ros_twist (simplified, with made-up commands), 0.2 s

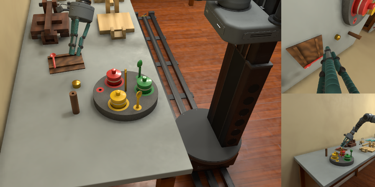R 744 26 958, 29 57 -77, -70 67 24, 21. Base. Camera 677 1046 1647, -16 -72 -68, -98 19 3

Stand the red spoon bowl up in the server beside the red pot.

twist: {linear: {x: 0.187, y: -0.078, z: -0.027}, angular: {x: -0.01, y: -0.68, z: -0.22}}
gripper: {position: 0.021}
cmd_vel: {linear: {x: 0.000, y: 0.000}, angular: {z: 0.00}}
